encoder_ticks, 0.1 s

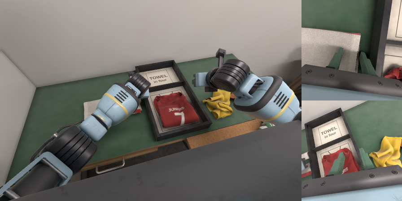R joints 37 51 -24 127 28 -87 51, 491 -335 979, 65 -11 -75, -18 -98 -1, 40. L joints 69 -15 -59 44 15 -75 46, 596 -57 821, 41 8 -91, -8 -99 -12, 45. Torso joints 482. Base. Head -15 52. Camera 131 -19 1397, 59 -16 -79, -26 -97 0
2470,2628,1777,3492,2364,1056,2626,40,2831,1883,1382,2544,2219,1190,2573,45,482,0,0,2048,1877,2641

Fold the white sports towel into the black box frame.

2470,2628,1777,3491,2364,1056,2626,40,2830,1882,1382,2539,2218,1195,2573,45,482,0,0,2048,1877,2640
